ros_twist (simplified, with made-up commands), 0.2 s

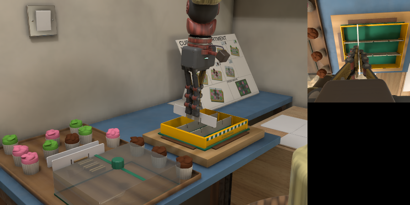R 349 -646 111, 6 -3 -100, -41 -91 0, 2. Camera 125 243 393, 35 -89 -28, -93 -36 0

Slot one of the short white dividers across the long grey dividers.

twist: {linear: {x: 0.004, y: -0.001, z: -0.021}, angular: {x: 0.00, y: 0.00, z: 0.00}}
gripper: {position: 0.000}
